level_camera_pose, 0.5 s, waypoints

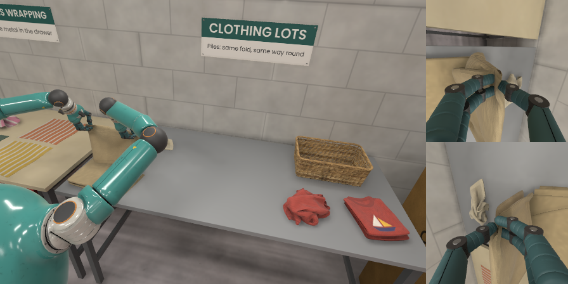R -367 609 1050, 14 83 54, -21 55 -81, 0, tips 0 -8 144, 12 5 145, -12 9 146. L -598 607 1110, 13 83 54, 20 -56 80, 1, tips 0 10 144, 12 -10 144, -12 -7 146. Base. Camera 828, 2 52 85, 100 -4 0
R408652512514583554479555419000t500500500i500500500m500500500 L350652527513583554520444580001t500500500i500500500m500500500 B500500500

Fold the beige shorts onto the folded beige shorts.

R406663505514582555480557420000t500523486i500482491m500481490 L349662521514582556521443579000t500479487i500514493m500518491
